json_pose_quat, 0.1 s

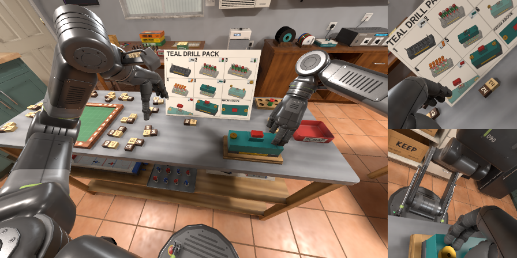R 489 -152 58, 0 0 -100, -95 31 0, 29, tips 15 25 124, 24 69 125, 6 69 126, -10 42 57, -22 41 52. L 420 256 167, -1 0 -100, -100 0 1, 96, tips 15 12 123, 21 -106 124, 4 -106 125, -13 -107 122, -28 -104 102. Base. Head 18 40. Camera 137 28 413, 64 24 -73, 31 -95 -4
{"right": {"position": [0.489, -0.152, 0.058], "rotation": [0.001, -0.586, 0.811, 0.001], "gripper": 0.029, "thumb": [0.015, 0.025, 0.124], "index": [0.024, 0.069, 0.125], "middle": [0.006, 0.069, 0.126], "ring": [-0.010, 0.042, 0.057], "little": [-0.022, 0.041, 0.052]}, "left": {"position": [0.420, 0.256, 0.167], "rotation": [0.002, 0.708, -0.707, -0.001], "gripper": 0.096, "thumb": [0.015, 0.012, 0.123], "index": [0.021, -0.106, 0.124], "middle": [0.004, -0.106, 0.125], "ring": [-0.013, -0.107, 0.122], "little": [-0.028, -0.104, 0.102]}, "base": [0.000, 0.000, 0.000], "head": [0.314, 0.700]}

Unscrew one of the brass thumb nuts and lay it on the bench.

{"right": {"position": [0.488, -0.152, 0.058], "rotation": [0.001, -0.396, 0.918, 0.000], "gripper": 0.032, "thumb": [0.015, 0.023, 0.124], "index": [0.024, 0.070, 0.125], "middle": [0.006, 0.071, 0.126], "ring": [-0.010, 0.040, 0.063], "little": [-0.021, 0.039, 0.057]}}
